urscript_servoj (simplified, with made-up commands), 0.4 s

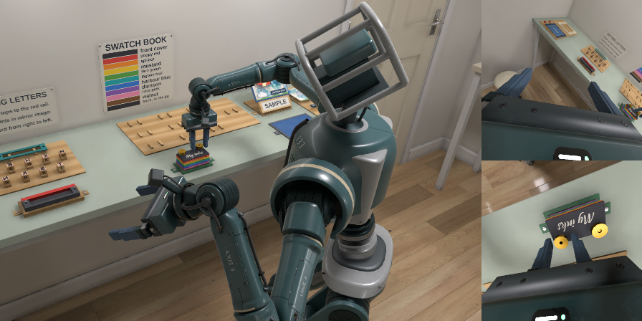R joints 98 41 -107 85 -83 80 -98, 523 -237 64, -1 0 -100, 64 77 -1, 37. L joints -15 62 66 136 77 -86 -149, 367 429 315, 88 0 -48, 9 -98 17, 110. Torso joints 373. Base. Camera -64 1063 934, 26 -80 -54, -93 -36 7
right: servoj([1.7101, 0.7223, -1.8635, 1.4870, -1.4443, 1.3917, -1.7105])
right: rq_move(170)
left: servoj([-0.2603, 1.0858, 1.1498, 2.3680, 1.3441, -1.5017, -2.6017])
left: rq_move(0)
set_torso([0.373])
set_base([0.000, 0.000, 0.0000])

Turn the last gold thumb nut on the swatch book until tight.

right: servoj([1.7127, 0.7191, -1.8668, 1.4923, -1.4492, 1.3942, -1.6919])
right: rq_move(227)
